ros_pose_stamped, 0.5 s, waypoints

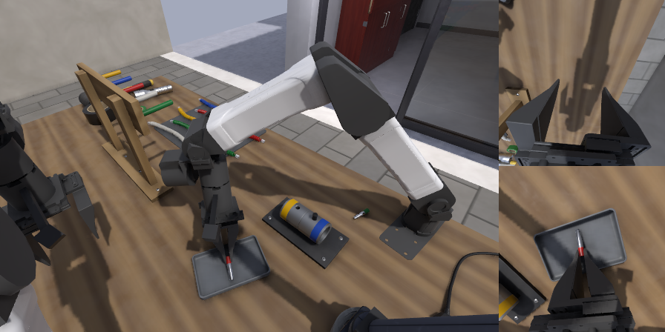R 254 75 823, -34 19 -92, 43 90 3, 8. L 397 293 913, 0 -1 -100, -1 100 -1, 75. Camera 13 176 1285, 61 -43 -66, -61 -79 -6
right_pose: {position: {x: 0.2544, y: 0.0755, z: 0.8227}, orientation: {x: -0.215, y: -0.957, z: -0.056, w: 0.188}}
right_gripper: {position: 0.0084}
left_pose: {position: {x: 0.3966, y: 0.2930, z: 0.9132}, orientation: {x: -0.004, y: 1.000, z: -0.004, w: 0.000}}
left_gripper: {position: 0.0750}

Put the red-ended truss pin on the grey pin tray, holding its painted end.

right_pose: {position: {x: 0.2543, y: 0.0755, z: 0.8223}, orientation: {x: -0.214, y: -0.957, z: -0.057, w: 0.189}}
right_gripper: {position: 0.0234}
left_pose: {position: {x: 0.3966, y: 0.2929, z: 0.9132}, orientation: {x: -0.004, y: 1.000, z: -0.004, w: 0.000}}
